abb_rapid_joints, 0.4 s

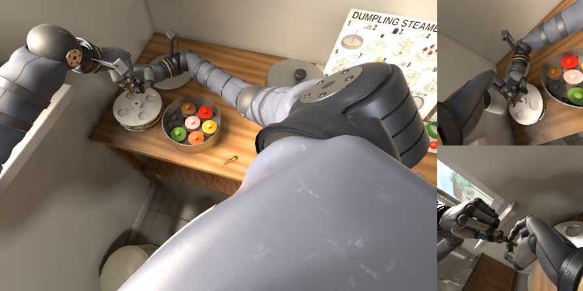R joints 34 22 -18 53 122 -83 -5, 557 -132 1056, -50 87 6, 87 50 0, 0, tips 17 35 106, 19 55 108, 6 45 63, -10 43 56, -22 42 50. L joints 72 4 -74 80 56 -65 12, 557 -143 1085, 9 5 -100, -51 86 0, 0, tips 15 -37 124, 16 -56 125, 7 -44 67, -10 -40 59, -21 -40 54. Torso joints 830. Base. Head -45 65. Camera 93 -43 1519, 30 -30 -91, -71 -71 0
T_ROB_R: MoveAbsJ [33.6,22.0,-17.9,53.0,121.8,-82.9,-5.4], vmax, fine, tool0;
T_ROB_R: g_MoveTo 0.0;
T_ROB_R: Set_thumb [17.2,35.2,106.3];
T_ROB_R: Set_index [19.2,55.2,107.7];
T_ROB_R: Set_middle [6.5,45.1,63.0];
T_ROB_R: Set_ring [-10.1,43.3,55.7];
T_ROB_R: Set_little [-22.0,42.2,50.5];
T_ROB_L: MoveAbsJ [71.5,4.2,-74.1,80.3,56.1,-65.2,11.8], vmax, fine, tool0;
T_ROB_L: g_MoveTo 0.0;
T_ROB_L: Set_thumb [14.9,-36.9,123.9];
T_ROB_L: Set_index [16.1,-55.6,125.0];
T_ROB_L: Set_middle [6.6,-44.0,67.4];
T_ROB_L: Set_ring [-9.6,-39.8,59.5];
T_ROB_L: Set_little [-21.1,-39.6,54.1];
Set_torso [830.3];
Set_base [0.0,0.0,0.0];
Set_head [-45.1,65.0];

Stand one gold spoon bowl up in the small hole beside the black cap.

T_ROB_R: g_MoveTo 4.6;
T_ROB_R: Set_thumb [17.2,32.8,106.2];
T_ROB_R: Set_index [18.4,60.2,107.6];
T_ROB_R: Set_middle [6.5,44.1,66.5];
T_ROB_R: Set_ring [-10.1,42.2,57.2];
T_ROB_R: Set_little [-21.5,40.2,52.5];
T_ROB_L: Set_thumb [16.1,-45.8,120.8];
T_ROB_L: Set_index [17.9,-46.3,121.3];
T_ROB_L: Set_middle [6.6,-44.1,64.0];
T_ROB_L: Set_ring [-10.1,-41.3,57.1];
T_ROB_L: Set_little [-21.3,-41.2,51.3];
Set_head [-44.9,65.1];
